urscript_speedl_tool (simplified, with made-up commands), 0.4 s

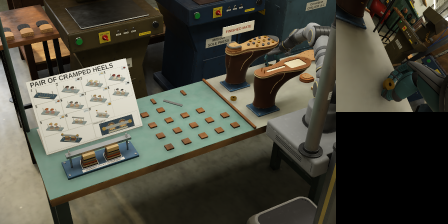R 528 1120 1957, 0 100 0, -84 0 55, 27, tips 13 18 104, 18 57 105, 4 57 105. Base. Camera 1133, -1 59 81, 100 2 0

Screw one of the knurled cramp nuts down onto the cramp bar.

speedl(in_tool([0.000, -0.001, -0.046, 0.00, 0.00, 0.00]), a=5)
rq_move(229)
set_thumb([0.003, 0.028, -0.008])
set_index([-0.001, -0.025, -0.006])
set_middle([0.000, -0.014, -0.004])
set_base([0.000, 0.000, 0.000])
